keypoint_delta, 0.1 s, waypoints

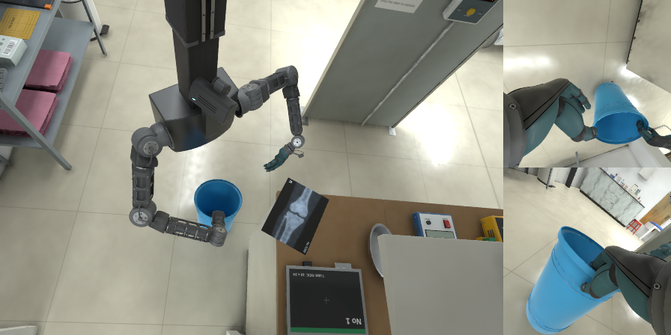R 42 1589 406, 0 100 9, 3 -9 100, 0, tips 16 42 123, 22 53 125, 3 56 126, -13 60 121. L 321 1511 705, -85 9 -53, -9 -100 -1, 39, tips 15 -19 124, 21 -73 126, 4 -73 125, -12 -74 122. Base. Camera 1910, 13 90 42, 99 -15 0

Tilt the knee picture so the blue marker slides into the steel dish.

R499492504501501488500502497t502524488i497482491m501489494r501497500 L500499500500497501501505501t500500500i500500500m500500500r500500500 B500500500
